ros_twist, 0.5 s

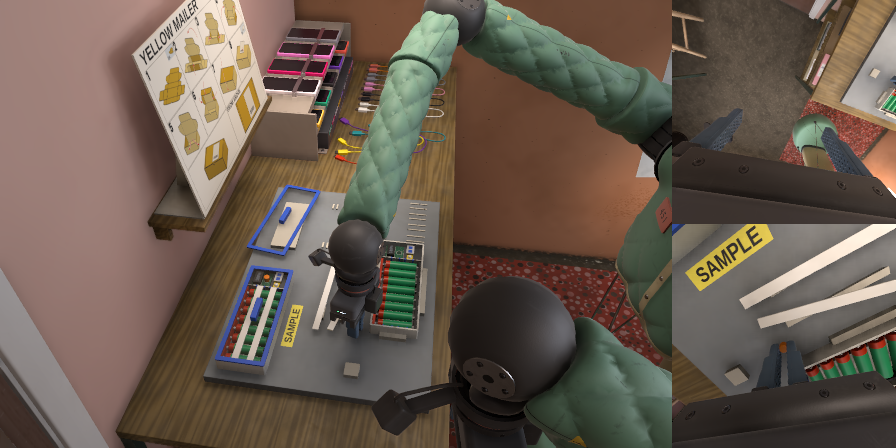R 744 148 35, 0 0 -100, -40 -92 0, 10. L 630 536 325, 0 0 -100, 0 -100 0, 110. Camera 741 786 865, 4 -74 -67, -100 -4 -2

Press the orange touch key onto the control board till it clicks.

right_twist: {linear: {x: -0.001, y: -0.006, z: 0.061}, angular: {x: 0.00, y: 0.00, z: 0.00}}
right_gripper: {position: 0.007}
left_twist: {linear: {x: 0.001, y: 0.000, z: -0.001}, angular: {x: 0.00, y: 0.00, z: 0.00}}
left_gripper: {position: 0.110}
